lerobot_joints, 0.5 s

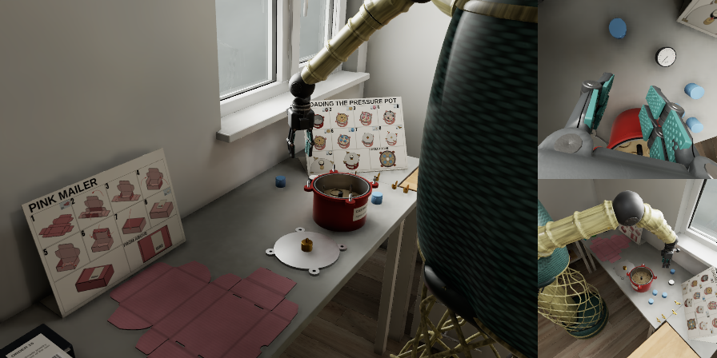R joints 109 11 24 75 -40 -43 51, 884 -164 179, 0 0 -100, -38 -93 0, 48. Torso joints 838. Base. Camera -343 756 810, 76 -49 -44, -54 -84 0
{"j1.pos": 109.1, "j2.pos": 11.4, "j3.pos": 23.6, "j4.pos": 74.9, "j5.pos": -39.8, "j6.pos": -43.4, "j7.pos": 50.8, "grip.pos": 43, "t1.pos": 837.5, "forward.pos": 0.0, "left.pos": 0.0, "turn_left.pos": 0.0}

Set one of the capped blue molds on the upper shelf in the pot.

{"j1.pos": 95.8, "j2.pos": 6.6, "j3.pos": 27.5, "j4.pos": 47.6, "j5.pos": -35.6, "j6.pos": -54.5, "j7.pos": 43.4, "grip.pos": 43, "t1.pos": 837.5, "forward.pos": 0.0, "left.pos": 0.0, "turn_left.pos": 0.0}
